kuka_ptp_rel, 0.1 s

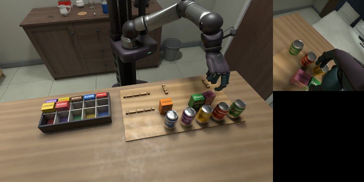R joints -55 67 -97 81 80 65 -19, 662 87 164, 0 0 -100, 98 -21 0, 51, tips 15 14 125, 24 80 125, 6 80 126, -10 40 66, -22 39 60. Torso joints 560. Base. Camera 905 -419 623, -59 31 -74, 49 87 -3

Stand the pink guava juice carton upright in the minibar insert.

PTP_REL {A1 -0.21, A2 0.74, A3 0.78, A4 0.73, A5 0.80, A6 -0.99, A7 -0.40}
GRIP(51.2)
